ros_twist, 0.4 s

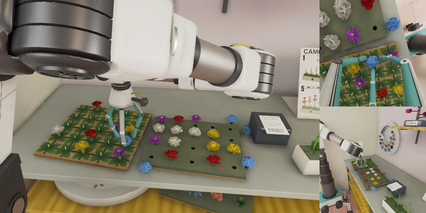R 434 -154 52, 0 0 -100, -60 80 0, 44, tips 0 -29 199, 24 14 199, -24 14 200. Base. Camera -250 -329 604, 85 7 -52, 9 -100 1

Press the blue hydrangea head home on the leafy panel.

twist: {linear: {x: 0.001, y: 0.000, z: 0.050}, angular: {x: 0.00, y: 0.00, z: 0.00}}
gripper: {position: 0.022}
thumb: {thumb_x: 0.000, thumb_y: 0.032, thumb_z: 0.000}
index: {index_x: -0.027, index_y: -0.015, index_z: 0.000}
middle: {middle_x: 0.029, middle_y: -0.016, middle_z: 0.000}
cmd_vel: {linear: {x: 0.000, y: 0.000}, angular: {z: 0.000}}
